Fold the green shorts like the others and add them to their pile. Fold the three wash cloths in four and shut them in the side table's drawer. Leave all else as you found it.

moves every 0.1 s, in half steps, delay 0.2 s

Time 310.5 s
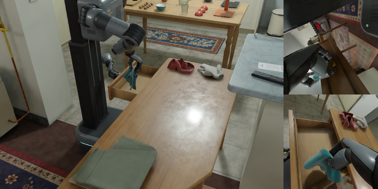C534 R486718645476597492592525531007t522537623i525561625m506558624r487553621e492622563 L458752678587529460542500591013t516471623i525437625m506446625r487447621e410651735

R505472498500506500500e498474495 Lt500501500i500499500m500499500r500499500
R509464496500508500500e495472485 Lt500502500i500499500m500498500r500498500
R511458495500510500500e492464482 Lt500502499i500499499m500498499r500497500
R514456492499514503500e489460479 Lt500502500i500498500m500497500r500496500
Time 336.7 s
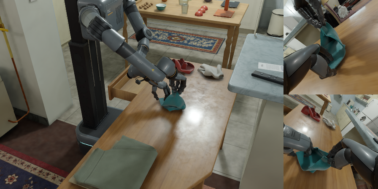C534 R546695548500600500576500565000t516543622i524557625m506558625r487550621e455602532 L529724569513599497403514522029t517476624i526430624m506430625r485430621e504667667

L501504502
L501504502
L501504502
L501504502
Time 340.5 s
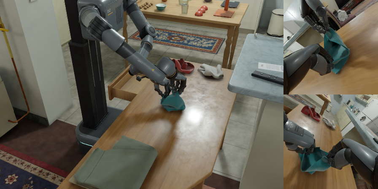C534 R546695548500600500576500565000t516543622i524557625m506558625r487550621e456602532 L532718569516599496405516526000t518456620i525441624m506439624r487445621e510664668

hold
L501500502
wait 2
R499494498499500498500 L501490506
R497488493 L502480510500498500500
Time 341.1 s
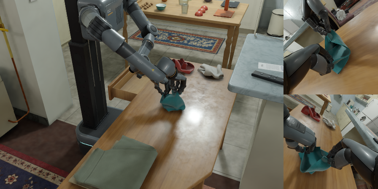C534 R546695548500600500576500565000t516543622i524557625m506558625r487550621e455602532 L532716570513599496405513527000t518456620i525441624m506439624r487445621e513662669

R495480489501498497500 L504470514501498502500
R495476485501496497500 L504464518503496503500
R495472483500496496500 L504456520
R495468483502498495500 L504452520503496501500
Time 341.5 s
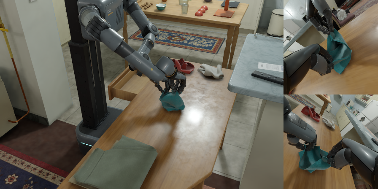C534 R545693546501600500576499565000t516543622i524557625m506558625r487550621e454601531 L532712571512599497404513526000t518456620i525441624m506439624r487445621e514662670

R494468481502498495500 L502450519503496503500
R492468482500496496500 L502452519503496503500e512486497
R493468484500496496500 L500450515503496503500
R493466484500496496500 L499450513503496503500
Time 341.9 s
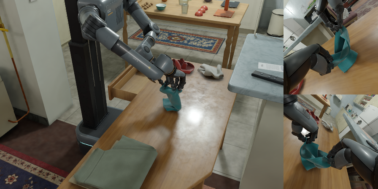C534 R544686542505600502574495567000t516543622i524557625m506558625r487550621e449599530 L532702575511599499403511524000t518456620i525441624m506439624r487445621e517661672

R493468484500498496500 L499450512
R493468484500500496500 L497450508503498501500
R492466486501504497500 L496450506504502498500
R492466486503506497500 L494450507503504497500
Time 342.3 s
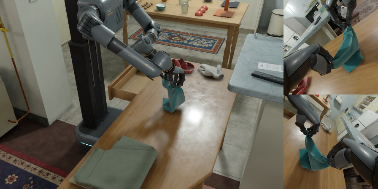C534 R543678537509600502572492569000t516543622i524557625m506559626r487550621e444597530 L532690578509600501403508521000t518456620i525441624m506439624r487445621e519658672

R492466486502508495500 L494450507500504496500e510480489
R490466487500508496500 L494450507500504496500e512476488
R488466488501508497500 L494450507500506496500e517470488
R489466490501508497500 L493450505500506496500m500510496e523462488
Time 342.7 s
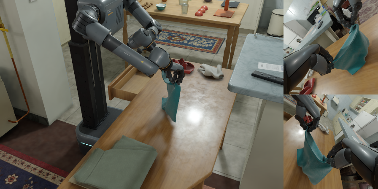C534 R541672534511599503575489566000t516543622i524557625m506558626r487550621e440595529 L531680579511599502403510523000t518455620i525441624m506439624r487445621e521656671

R487466490500510496500 L493448505502504495500e527454486
R487464490500510496500 L494450507503504497500e525450487
R487468490501508497500 L494452507501504497500e521452489
R490470491501506497500 L493458505501504497500e520452491
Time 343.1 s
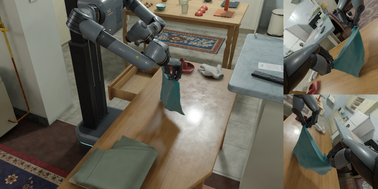C534 R538664531515599502578487561000t516543622i524557625m506558625r487550621e434592530 L530669579515599502405514527000t518455620i525441624m506440624r487445621e526648669

R491478495501504497500 L496468506501504497500e516460491
R494484496499504498500 L498476505e510470493
R497492499 L500486504
R500496500
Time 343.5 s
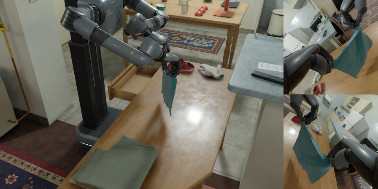C534 R536658529517598503581484556000t516543622i524557625m506558625r487550621e428590530 L528659580517598502406516531000t518455620i525440624m506440624r487445621e531637669

R500500500500500500500
hold
hold
hold
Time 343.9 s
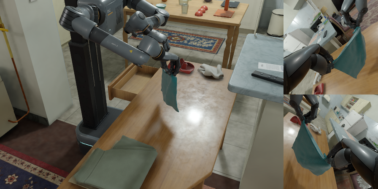C534 R536656529517598503581484556000t516543622i524557625m506558626r487550621e427590530 L528657580517598502406516531000t518455620i525440624m506440624r487445621e531637669

hold
hold
hold
hold
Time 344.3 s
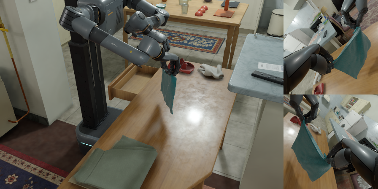C534 R535656529517598503581484556000t516543622i524557625m506558626r487550621e427590530 L528657580517598502406516531000t518455620i525440624m506440624r487445621e531637669

hold
hold
hold
hold
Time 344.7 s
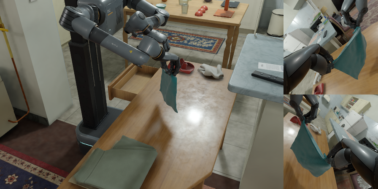C534 R535657529517598503581484556000t516543622i524557625m506558626r487550621e427590530 L528657580517598502406516531000t518455620i525440624m506440624r487445621e531637669

hold
hold
hold
hold
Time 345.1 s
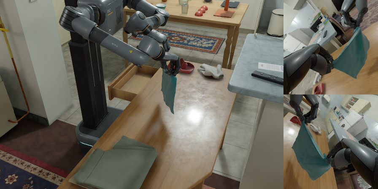C534 R535657529517598503581484556000t516543622i524557625m506558626r487550621e427590530 L528657580517598502406516531000t518455620i525440624m506440624r487445621e531637669

hold
hold
hold
hold
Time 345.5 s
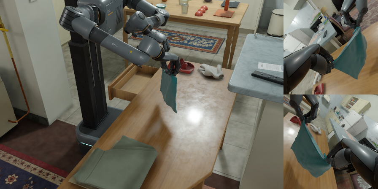C534 R535657529517598503581484556000t516543622i524557625m506558626r487550621e427590530 L528657580517598502406516531000t518455620i525440624m506440624r487445621e531637669

hold
hold
hold
hold
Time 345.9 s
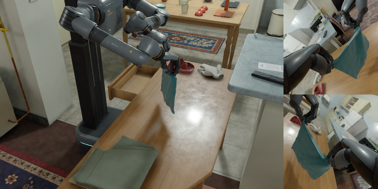C534 R535657529517598503581484556000t516543622i524557625m506558626r487550621e427590530 L528657580517598502406516531000t518455620i525440624m506440624r487445621e531637669

hold
hold
hold
hold
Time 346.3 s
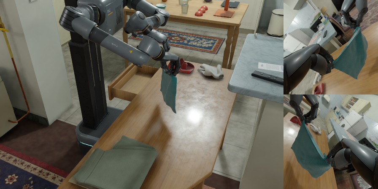C534 R535657529517598503581484556000t516543622i524557625m506558626r487550621e427590530 L528657580517598502406516531000t518455620i525440624m506440624r487445621e531637669

hold
hold
hold
hold
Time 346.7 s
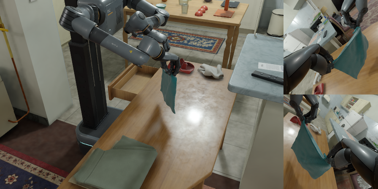C534 R535657529517598503581484556000t516543622i524557625m506558626r487550621e427590530 L528657580517598502406516531000t518455620i525440624m506440624r487445621e531637669

R503510501 L501508502e501494497
R503520503 L505518502e504490500
R506528504 L510526502e508484503
R509534505 L513530501e511478504
R511538504 L518532501e511476504
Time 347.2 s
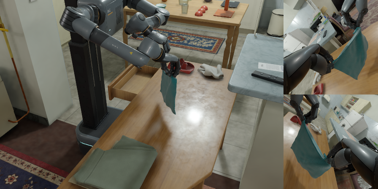C534 R536659529517598503582484556000t516543622i524557625m506558626r487550621e428591530 L529660580517598502406516531000t518455620i525440624m506440624r487445621e532636669

R513540505 L520534502e507490506
R516540506 L524534505e504502509
R522538506 L527534506
R527536506 L529532507
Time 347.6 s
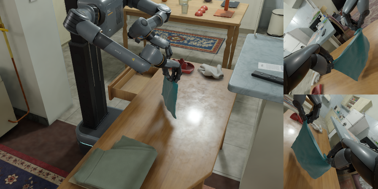C534 R538667530517598503581484556000t516543622i524557625m506558625r487550621e432593529 L533666580517598502406516531000t518455620i525441624m506440624r487445621e534632671

R527536506 L529530507499502503500
R529534507499500503500 L529528507500502504500
R529530507498500505500 L531528506501500506500
R532528508498500505500 L532526508499500507500
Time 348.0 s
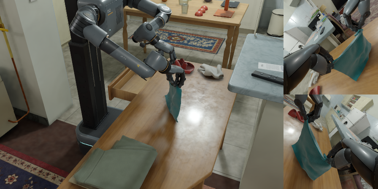C534 R544675531517599503581484556000t516543622i524557625m506558625r487550621e438597529 L539673581516599502406515531000t518455620i525441624m506440624r487445621e535634675

R536528506498500505500 L532526508498500505500
R536528506498500505500 L534526507498500505500m500510496
R536526506498500505500 L533524505498500505500
R536526506498500505500 L533524505500500504500r500501500
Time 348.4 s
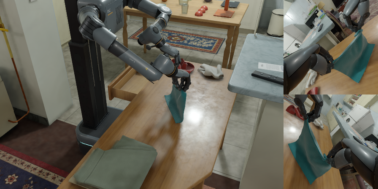C534 R551681532512599502582488556000t516543622i524557625m506558625r487550621e448600530 L545679582512599502406511531000t518455620i525441624m506440624r487445621e536636678

R536526506498500505500 L531524506i499518493e495514504
R536528506 L532526508e496514506
R534528507 L531526506498500501500
R534528507 L534526507t503477489
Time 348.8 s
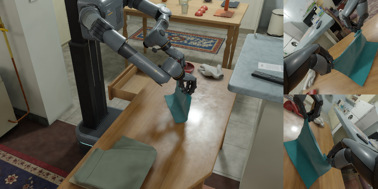C534 R558687533508600502582492556000t516543622i524557625m506558625r487550621e458604533 L552684582509600502405508531000t518456620i525441624m506440625r487446621e536638681

R536524506 L532522508m500510496
R533524505 L529522507
R528522505 L527520506t503477488i498519492m500511495r500501500
R522518506 L519516505
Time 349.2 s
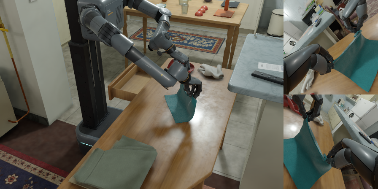C534 R567694534508600502582492556000t516543622i524557625m506558625r487550621e467612537 L560690584509600501405508531000t518455621i525440624m506440625r487446621e536640683

R517512504 L515512504
R508506503
R503502503499500498500
R501500502
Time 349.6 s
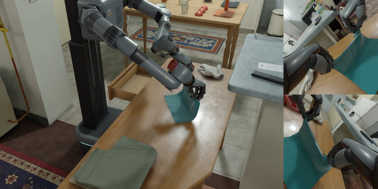C534 R570697535508600502582492556000t516543622i524557625m506558625r487550621e471615539 L563693584509600501405508531000t518455621i525440624m506440625r487447621e536641683

L501500502
hold
hold
hold
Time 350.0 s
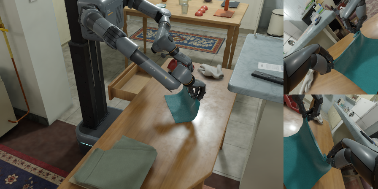C534 R570697535509600501582492556000t516543622i524557625m506558625r487550621e471616539 L563693584509600501405508531000t518455621i525440624m506440625r487447621e536641684

hold
R496502500499500498500 L492504501501498497500
R490504498500498496500 L484510498500498496500
R487510495501498493500 L478516494501498493500
R485512496500498491500 L476520495500496491500
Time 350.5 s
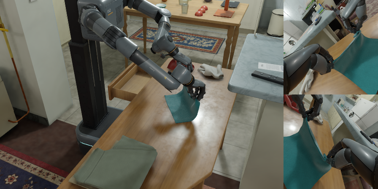C534 R570697535510599501582491556000t516543622i524557625m506558625r487550621e470616539 L562693584510599502405509530000t518455621i525440624m506440625r487447621e535641683

R483518496500498489500 L473524494501496488500
R482520495501498488500 L472528495501496488500e486508473
R482526495502498490500 L473530494502498490500
R484528494500500491500 L478534494502500490500
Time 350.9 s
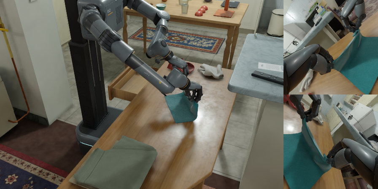C534 R567700533517599502580485558000t516543622i524557625m506558625r487550621e466618536 L557698582517598503405516528000t518455621i525440624m506440625r487447621e533643680

R486532497500500489500 L476538495500500491500
R486534497501500488500 L479538496500500491500
R486534497502500490500 L479538496500500491500
R488532497500500491500 L481538495500500491500
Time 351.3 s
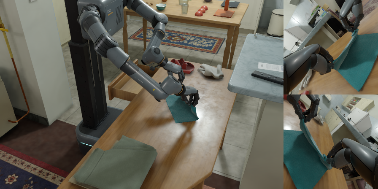C534 R563707532525597504578477558000t516543622i524557625m506558626r487550621e459626534 L552706581525597505407523528000t518455621i525440624m506440625r487447621e529647675

R488534499501500493500 L481538497501500493500
R489532500501500493500 L484538498501500493500
R489530500e495522504 L485536500e480510480
R490526498500500496500e495518504 L487532501500500496500
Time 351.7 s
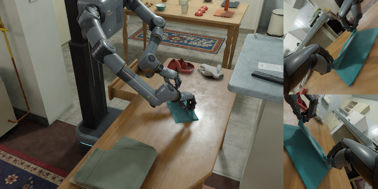C534 R561713531530595505577473557000t516543622i524557625m506558626r487550621e457631534 L548713579530595506408527528000t518455621i525440624m506440625r487447621e526650672

R494520501500500496500 L491524500500500496500
R495516502 L492520501
R498508501499500498500 L496510502
L499504503
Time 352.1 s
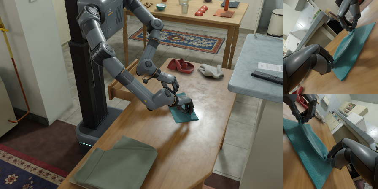C534 R559719531533594505576470557000t516544622i524557625m506558626r487550621e456635535 L546719579533594506409530528000t518455621i525440624m506440625r487447621e522653669

hold
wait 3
L502500504
hold
hold
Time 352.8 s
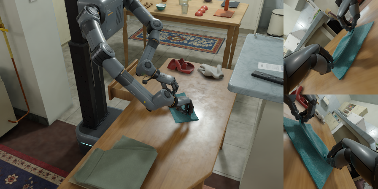C534 R559719531534594505576470558000t516544622i524557625m506558626r487550621e455636535 L545720579533594506409530528000t518455621i525440624m506440625r487447621e522653669

hold
R494502501 L495502502
R487506499 L487506501
R480508500502498499500 L482508499
R479508496 L481508497499500498500
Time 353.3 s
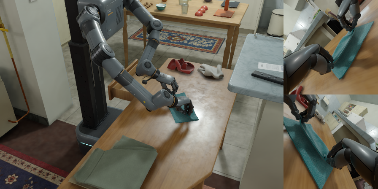C534 R558720531534594505576470558000t516544622i524557625m506558626r487550621e455636535 L545721579533594506409530528000t518455621i525440624m506440625r487447621e522653669

R481506495 L484508498
R482506499 L487508499
L492504501
R496502502
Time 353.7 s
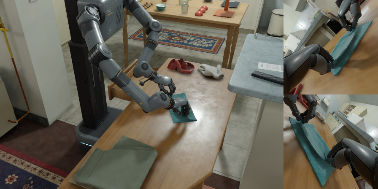C534 R554721530534594506575469558000t516544622i524557625m506558626r487550621e451636534 L541723578534594506409531528000t518455621i525440624m506440625r487447621e519655668

hold
hold
R497502499500500504500 L496502502500502504500
R497502497500500509500t503519491i499485494m500490495r500502500 L495502502500502509500t501485493i499515495m500509496r500498500
R497502497499500513500t501501499i500497498m500499498r499508501 L493502505499502512500t499501499i500505498m500502498r499493500
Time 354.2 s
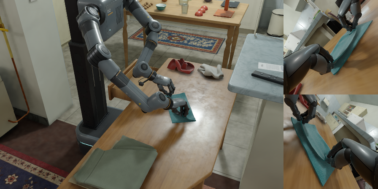C534 R553721530534594506575469558000t516544622i524557625m506558626r487550621e451636534 L540723578534594506409531528000t518455621i525440624m506440625r487447621e519655668

R497502497498500516500t500493502i500501500m500500499r499508500 L496500506497500514500t499511503i500499500m500500499r499493500
R495500498497500519500t500485502i501507500m500506499r499508500 L494500507495502518500t498518503i501493500m500493500r499489500
R494498496498502520500t501489502i500503500m500503499 L493498505495502519500t499514503i500497500m500497500r500496500e514494516
R492498497498502520500t501488501i501508500m500507500r499508500 L493498505496502521500t499512501i501493500m500493500r499493500
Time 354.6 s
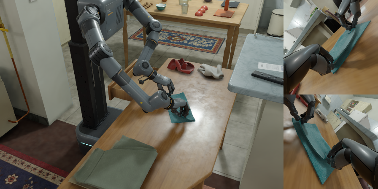C534 R552722529526596506578476558001t516541622i525558625m506558625r487556621e454634534 L539723579526596504407524529001t518458621i525440625m506440624r486442621e520655670

R493496499498500520500t500498500i500502500m500502500r500504500 L491496504496502521500t500502500i500499500m500499500r500498500
R489496496497500519500t500495500i501506500m500506500r499508500 L486496504496502517500t500505500i501494500m500494500r499493500
R485494496497500514500t500493500i501507500m500508500r499509500 L486496502497502512500t500505500i501494500m500494500r499493500
R483494496500500509500t500493500 L483496501499502507500
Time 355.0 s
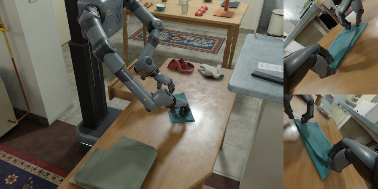C534 R550722528511599504581489558020t517528624i525565625m506564624r486564621e458629535 L536723579511599501405511530023t516474624i525434625m506434624r486434621e523655674

R484494498 L485494500500500504500r500497500
R487488501r500501500 L487488499
R492482501 L491482500
R496478502 L494480501
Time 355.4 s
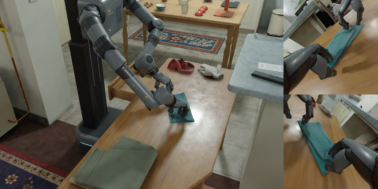C534 R546721527504600504582495558033t517522624i526572625m506572624r485572621e459625534 L533722579505600499405505531033t516478624i526428625m506428624r485428621e524655676

R496482502 L499482503
R498488501 L501488502
hold
hold
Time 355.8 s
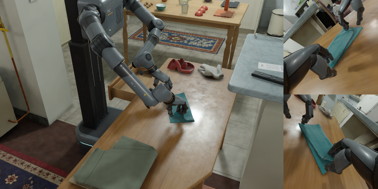C534 R545717527504600503582495557034t517521624i526572625m506572625r485572621e456622532 L531718579505600499405505531034t516478624i526428625m506428624r485428621e524655676

hold
R502492504497498503500 L503496507500504500500t500501500i500499500m500499500r500499500
R502484504494494507500 L506492513500510500500
R505478507489492509500 L511486519499516498500e524482525
